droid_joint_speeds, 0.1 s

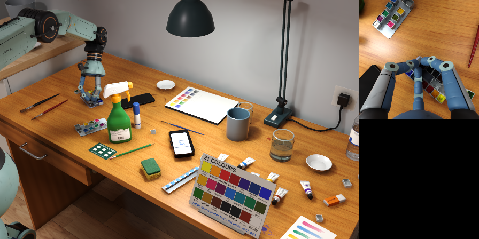R joints -12 72 43 -10 90 -59, 521 78 781, -49 -25 -83, 19 91 -38, 9, tips 0 -10 144, 13 5 146, -13 5 145. Torso joints 271. Base. Camera -443 -1009 1615, 68 47 -56, 56 -83 -1

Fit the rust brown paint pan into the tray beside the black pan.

[-0.08, -0.45, 0.89, -0.18, -0.76, 0.32, 1.00, 0.000, 0.000, 0.000, 0.000, 0.000, 0.000, 0.000, 0.000, 0.000, 0.000, 0.000, 0.000, 0.00]
